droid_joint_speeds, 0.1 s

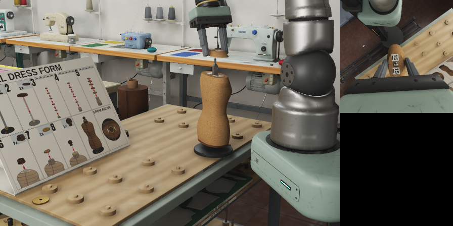R joints 84 6 11 115 1 79 7, 141 -313 309, -6 34 -94, 99 17 0, 49. Torso joints 570. Base. Camera 580 881 492, -24 -93 -27, -97 25 -1

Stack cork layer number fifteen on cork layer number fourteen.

[0.00, 0.10, -0.02, 0.01, -0.02, -0.10, -0.01, 0.62, 0.000, 0.000, 0.000, 0.00]
